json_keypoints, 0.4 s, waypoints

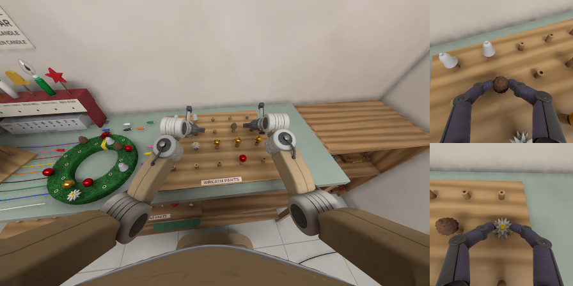R 623 -188 48, 71 6 -71, 7 -100 0, 28, tips 0 -21 145, 0 24 146. L 593 94 54, 69 -14 -71, -20 -98 0, 22, tips 0 18 145, 0 -20 146. Base. Head 0 50. Camera 101 0 541, 64 0 -77, 0 -100 0
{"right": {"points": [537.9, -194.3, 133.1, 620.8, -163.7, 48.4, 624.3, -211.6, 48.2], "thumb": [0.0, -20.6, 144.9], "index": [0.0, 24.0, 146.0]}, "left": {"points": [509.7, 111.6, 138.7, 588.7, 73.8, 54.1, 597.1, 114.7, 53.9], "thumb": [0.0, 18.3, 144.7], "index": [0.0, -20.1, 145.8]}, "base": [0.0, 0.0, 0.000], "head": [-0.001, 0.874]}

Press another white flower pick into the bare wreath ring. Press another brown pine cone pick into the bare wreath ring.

{"right": {"points": [536.6, -195.2, 159.7, 620.0, -171.9, 74.9, 622.4, -205.4, 74.7], "thumb": [0.0, -5.7, 139.9], "index": [0.0, -1.9, 136.1]}, "left": {"points": [509.5, 111.9, 162.1, 590.0, 81.5, 77.4, 595.4, 107.7, 77.4], "thumb": [0.0, -12.3, 127.6], "index": [0.0, 25.5, 116.3]}}
